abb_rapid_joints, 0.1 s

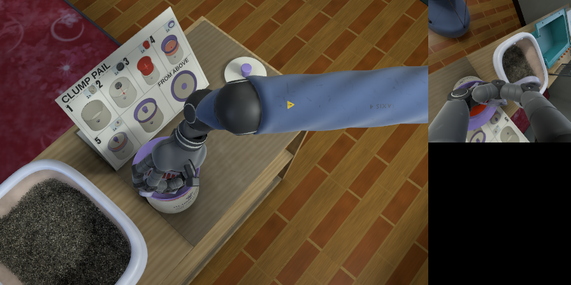R joints 136 43 -120 110 -48 39 106, 723 -105 313, 4 50 -87, 42 78 47, 0, tips 0 -3 165, 15 -25 121, -15 32 178. Torso joints 531. Base. Camera 444 -28 1173, 30 -26 -92, -65 -76 0
MoveAbsJ [136.1,43.1,-119.7,110.0,-47.8,39.0,106.5], vmax, fine, tool0;
g_MoveTo 0.0;
Set_thumb [0.0,-3.3,165.1];
Set_index [15.2,-24.6,121.5];
Set_middle [-15.2,31.6,178.0];
Set_torso [530.8];
Set_base [0.0,0.0,0.0];

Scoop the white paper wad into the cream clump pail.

Set_thumb [0.0,2.8,162.0];
Set_index [15.2,-24.7,121.3];
Set_middle [-15.2,15.5,173.1];
Set_base [-0.1,0.1,0.0];
